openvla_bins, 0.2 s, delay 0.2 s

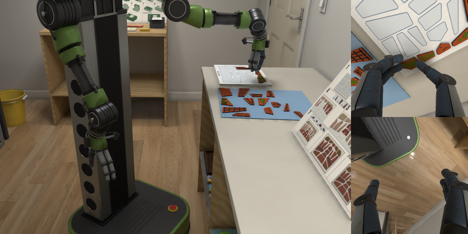R -271 191 1206, 4 95 30, 64 21 -74, 126, tips 0 -75 146, 12 74 147, -12 74 147. L 375 -226 1538, -2 90 44, 63 -33 70, 27, tips 0 23 145, 12 -21 146, -12 -22 147. Base. Camera 1347, 1 -90 -43

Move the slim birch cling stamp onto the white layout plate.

128 128 128 128 128 128 255 128 128 128 128 128 128 128 128 128 136 148 86 128 172 149 55 128 128 128 128 128 128 128 128 128 128 128 128
